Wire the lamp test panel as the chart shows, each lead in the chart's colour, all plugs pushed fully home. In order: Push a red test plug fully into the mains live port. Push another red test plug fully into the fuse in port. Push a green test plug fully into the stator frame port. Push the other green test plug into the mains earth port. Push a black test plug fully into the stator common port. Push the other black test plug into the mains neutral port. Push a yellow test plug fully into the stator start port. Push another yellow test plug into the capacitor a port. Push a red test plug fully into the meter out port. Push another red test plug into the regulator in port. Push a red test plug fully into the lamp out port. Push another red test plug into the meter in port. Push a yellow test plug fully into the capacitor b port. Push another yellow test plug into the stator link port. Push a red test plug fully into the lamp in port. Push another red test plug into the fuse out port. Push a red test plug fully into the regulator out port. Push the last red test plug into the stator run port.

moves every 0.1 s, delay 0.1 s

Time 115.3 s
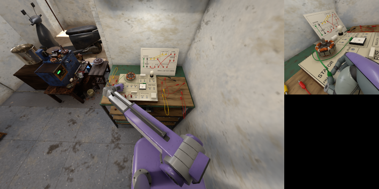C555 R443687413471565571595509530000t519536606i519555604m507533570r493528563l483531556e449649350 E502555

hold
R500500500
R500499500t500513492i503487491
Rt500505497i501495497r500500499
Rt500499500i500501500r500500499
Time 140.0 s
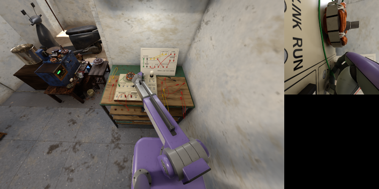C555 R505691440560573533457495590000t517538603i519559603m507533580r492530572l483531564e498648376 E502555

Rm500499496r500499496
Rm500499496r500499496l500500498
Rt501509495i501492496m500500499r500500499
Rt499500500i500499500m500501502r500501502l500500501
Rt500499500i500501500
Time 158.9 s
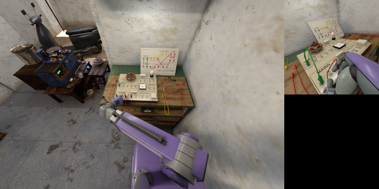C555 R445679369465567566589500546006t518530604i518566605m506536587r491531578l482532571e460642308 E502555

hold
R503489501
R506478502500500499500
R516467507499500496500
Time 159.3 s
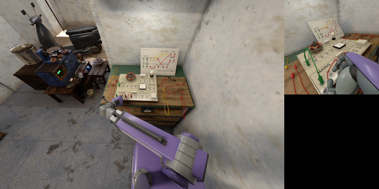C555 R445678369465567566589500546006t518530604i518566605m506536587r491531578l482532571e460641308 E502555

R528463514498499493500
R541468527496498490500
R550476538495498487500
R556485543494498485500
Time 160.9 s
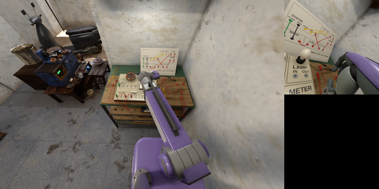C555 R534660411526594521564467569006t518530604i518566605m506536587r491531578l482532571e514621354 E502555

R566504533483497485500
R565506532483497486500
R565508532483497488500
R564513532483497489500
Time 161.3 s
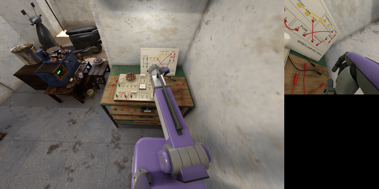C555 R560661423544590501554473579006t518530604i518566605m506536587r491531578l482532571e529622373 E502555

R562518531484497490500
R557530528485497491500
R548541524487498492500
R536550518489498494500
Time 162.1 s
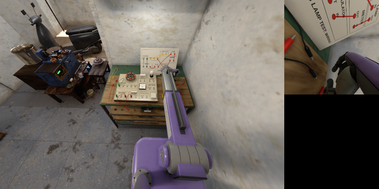C555 R597687440562574473545494589006t518530604i518566605m506536587r491531578l482532571e554645402 E502555

hold
R500499499
hold
hold
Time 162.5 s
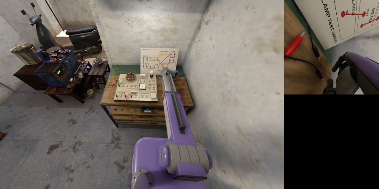C555 R597692440563573473545494589006t518530604i518566605m506536587r491531578l482532571e554649403 E502555

hold
hold
R500499499
R500499498
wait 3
R500505499500501500500
R499512499500502500500
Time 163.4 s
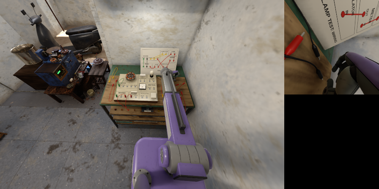C555 R597692440562573473545494589006t518530604i518566605m506536587r491531578l482532571e554649402 E502555

R499516499500502500500
R500516499500502500500
R501514498
R500511499
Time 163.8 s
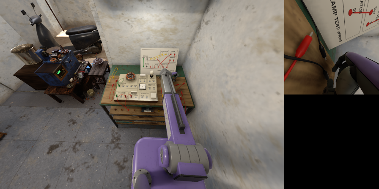C555 R597697440562573472547494588006t518530604i518566605m506536587r491531578l482532571e554654403 E502555

R500508499
R500506499
hold
hold
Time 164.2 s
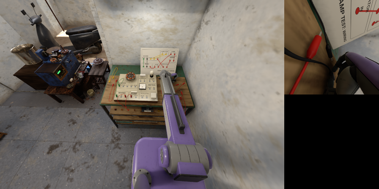C555 R597701440562573471548494588006t517530604i518566605m506536587r491531578l482532571e554657404 E502555

Rt501503501i500497500
Rt502504501i501496500
Ri501495500
Rt502503500i501495499
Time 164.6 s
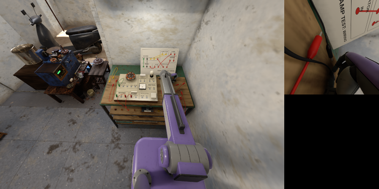C555 R597701440562573471548494588004t516532604i518565605m506536587r491531578l482532571e554657404 E502555

R501503499
Rt501502500i500495499
Rt501502500
Rt501502500i501495499
Rt501503500
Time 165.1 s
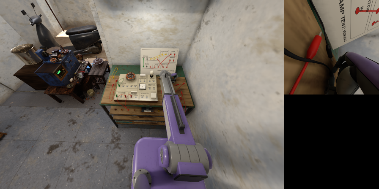C555 R597701440562573471548494588000t516534604i518563605m506536587r491531578l482532571e554657404 E502555

hold
Rt501503500
Ri501495498
Rt501501500
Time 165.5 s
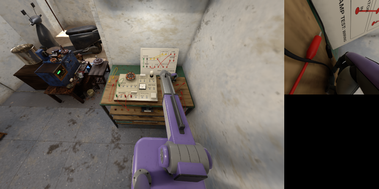C555 R597701440562573471548494588000t517537604i518562605m506536587r491531578l482532571e554657404 E502555

Rt501497500
Rt501503498i501494497m500499498r500499498l501500499
Rt502509495i502489494m501498496r500499496l501499497
Rt503515492i503485491m501498496l502499496
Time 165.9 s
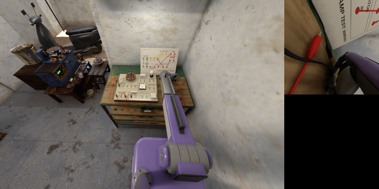C555 R597701440562573471548494588000t517537603i518562605m506536587r491531578l482532571e554657404 E502555

Rt502513493m500498496r500499496l502499496
Ri503486492m500498496r500499496l502500496
Rt502513492m500498496r500499496l502500496
Rm500499496r500499496l501499496
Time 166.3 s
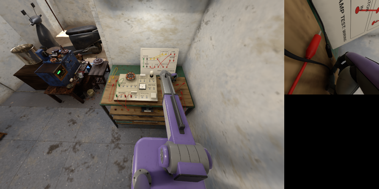C555 R597701440562573471548494588000t517539603i519560603m506533581r492530574l483531565e554657404 E502555

Rm500499496r500499496l501499496
Rm500499496r500499496
R500500499m500499496r500499496l500500498
R500490498t503512492m500500496r500499496
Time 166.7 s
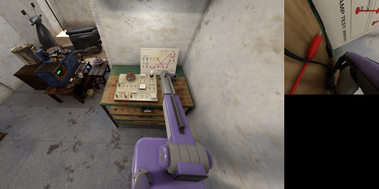C555 R597701440562573471548494588000t516540603i519560603m507532577r492529570l484530560e554657404 E502555

R499477498i503487493r500500496l500501499
R494459496502499501500t502510493i502489494m500500497l500501499
R488445495505499503500t501506496i501494497m500500497r500500497l500501499
R483435492507497504500t501504497i501496498r500500497l500501499
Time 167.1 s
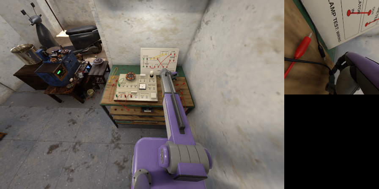C555 R596693439561574472547494588000t517539603i519559604m507532572r492528566l483530558e553650402 E502555

R481430491509496505500t501506496i501495497m500501498
R480428490510495506500t501507495i501493496r500501498l501500500
R479427491511495507500t501509495i502492496
R479429491511495507500t501510494i502491495
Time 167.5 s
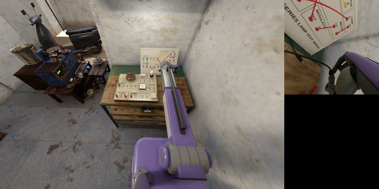C555 R588666437557581484543487589000t518538603i519560604m507532569r492528564l483531556e549626393 E502555

R478430490511495509500t501511493i502490494
R474431489511494510500i501489494
R470433488511494511500t502513493
R464436486511495512500
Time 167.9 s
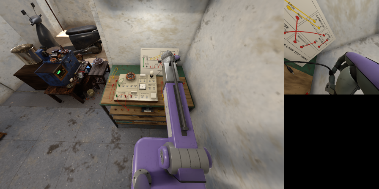C555 R580642434549587499540479589000t517538603i519559604m507532570r492529564l483531556e546602382 E502555

R459441484510495514500t502513492
R451448482510495515500
R445456481509496516500
R439467479508497516500
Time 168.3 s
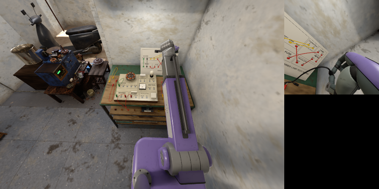C555 R561615428530594517537472589000t517539603i519559604m507532569r492529564l483531556e540582369 E502555

R435476478507498517500
R431486477506499518500
R430494477506500518500
R429499477505501518500
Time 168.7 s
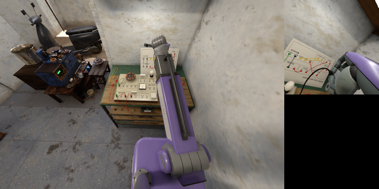C555 R534604420509596528541471587000t517539603i519559604m507532569r492529564l483531556e526574358 E502555

R429500477504503519500
R428501477503506519500
R429501477503509519500
R429503477503511518500
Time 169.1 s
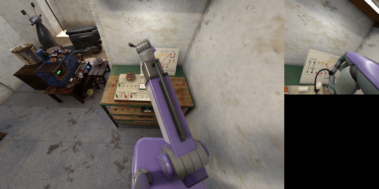C555 R508604413489593534549475583000t517539603i519559604m507532569r492529564l483531556e509575348 E502555

R432508478503512517500
R441527483502512517500
R452547489502512517500
R466563494502512516500
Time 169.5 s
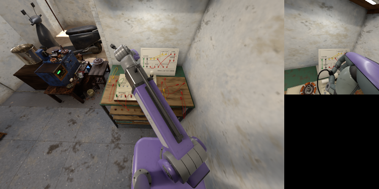C555 R477608404472586543568487572000t517539603i519559604m507532569r492529564l483531556e488579341 E502555

R474568497502511515500
R480572499502510514500
R482572500502510513500
R484571500501509512500
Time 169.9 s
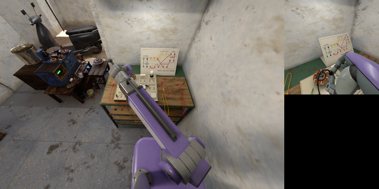C555 R464635403462577551580500560000t517539603i519559604m507532569r492529564l483531556e479602339 E502555

R484571500501509511500
R487566500501507509500
R489560500501506507500
R493547499500504505500
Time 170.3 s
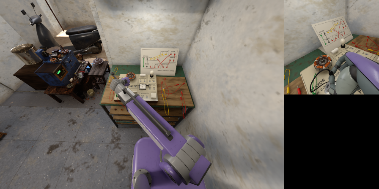C555 R458663403458570558586511549000t517539603i519559604m507532569r492529564l483531556e472626339 E502555

R497535499500503503500
R500518499
Rt501511492i502491495
Rt501507495i501494498
